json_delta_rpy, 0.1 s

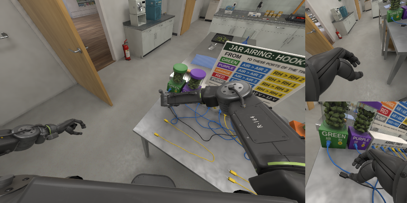R 612 -97 73, 34 17 -93, 45 -89 0, 21, tips 12 23 104, 20 56 105, 5 56 105, -9 34 55, -18 33 50. L 336 402 140, 3 -37 -93, -100 -8 0, 21, tips 12 -22 105, 20 -56 106, 5 -56 105, -8 -34 56, -18 -33 50. Base. Head 4 50. Camera 130 8 656, 64 4 -77, 7 -100 0

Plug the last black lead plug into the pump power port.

{"right": {"position": {"x": 2.9, "y": 2.5, "z": -11.0}, "rotation": {"roll": 0.0, "pitch": 0.0, "yaw": 1.0}}}
